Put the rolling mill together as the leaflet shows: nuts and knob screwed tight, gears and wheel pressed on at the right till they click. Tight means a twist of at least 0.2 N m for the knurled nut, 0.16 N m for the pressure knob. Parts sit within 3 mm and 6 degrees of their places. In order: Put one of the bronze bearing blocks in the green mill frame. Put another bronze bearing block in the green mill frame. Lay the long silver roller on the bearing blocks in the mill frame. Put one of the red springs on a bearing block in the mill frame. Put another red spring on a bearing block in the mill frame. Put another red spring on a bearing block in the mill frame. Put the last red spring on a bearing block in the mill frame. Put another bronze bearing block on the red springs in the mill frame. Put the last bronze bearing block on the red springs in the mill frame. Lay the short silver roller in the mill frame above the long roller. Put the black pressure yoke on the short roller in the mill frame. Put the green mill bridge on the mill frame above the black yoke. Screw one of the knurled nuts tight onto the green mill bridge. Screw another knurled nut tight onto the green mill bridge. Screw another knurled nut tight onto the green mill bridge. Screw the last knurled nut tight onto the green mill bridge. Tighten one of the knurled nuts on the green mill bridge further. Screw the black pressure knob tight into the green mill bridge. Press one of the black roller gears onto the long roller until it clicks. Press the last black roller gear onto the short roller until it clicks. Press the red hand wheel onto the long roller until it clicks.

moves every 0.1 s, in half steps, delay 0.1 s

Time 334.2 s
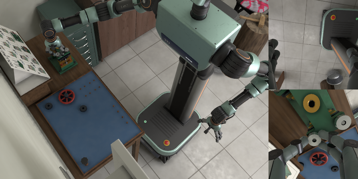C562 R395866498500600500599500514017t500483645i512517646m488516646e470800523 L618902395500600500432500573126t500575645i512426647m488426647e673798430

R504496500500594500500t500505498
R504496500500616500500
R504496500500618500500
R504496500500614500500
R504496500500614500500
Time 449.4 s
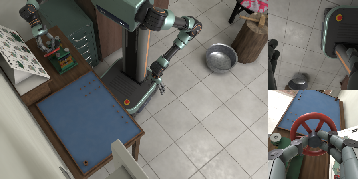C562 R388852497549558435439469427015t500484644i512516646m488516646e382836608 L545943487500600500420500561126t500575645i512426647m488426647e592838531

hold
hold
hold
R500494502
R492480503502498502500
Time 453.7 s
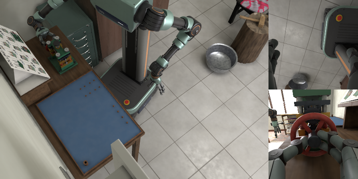C562 R375896538561495421421500439015t500484644i512516646m488516646e399852608 L544943487500600500420500561126t500575645i512426647m488426647e592838531

R512498487
R509498489
R507498491
hold
hold
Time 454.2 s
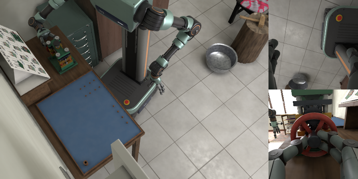C562 R376896537561495421421500439015t500483644i512515646m488516645e399852609 L544943487500600500420500561126t500575645i512426647m488426647e592838531

R500498498
R496498504
R498498504
R498498504
hold
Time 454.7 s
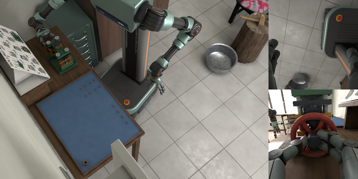C562 R376896537561495421421500439015t500483645i512515646m488516645e399852608 L545943487500600500420500560126t500575645i512426647m488426647e592838531

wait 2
R500498500
R502498498t500515494i500487495m500487496
R502498498t500505499i500495499m500496499
Rt500499500i500501500m500501500
Rt500498500i500502500m500502500
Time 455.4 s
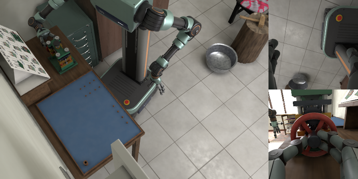C562 R376896537561495421421500439017t500482645i512516647m488516646e399852608 L544943487500600500420500561126t500575645i512426647m488426647e592838531

Rt500497500i500503500m500503500
Rt500496500i500504500m500504500
Rt500493500i500508500m500507500
hold
Rm500504501
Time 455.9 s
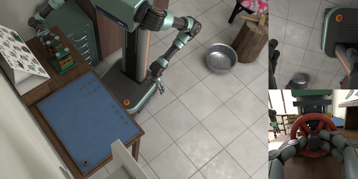C562 R376896537561495421421500439027t500477645i512521647m488521646e399852608 L545943487500600500420500561126t500575645i512426647m488426647e592838531

Ri500502500
R500500502
R492500513
R481496526
R469486545
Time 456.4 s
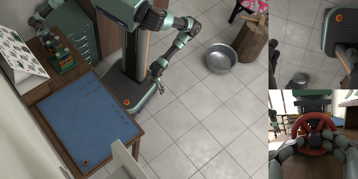C562 R375896539561495421421500439035t500474645i512525647m488525647e399852608 L545943487500600500420500561126t500575645i512426647m488426647e592838531

R465474556
R473458559
R481442558
R491440547
R496450532
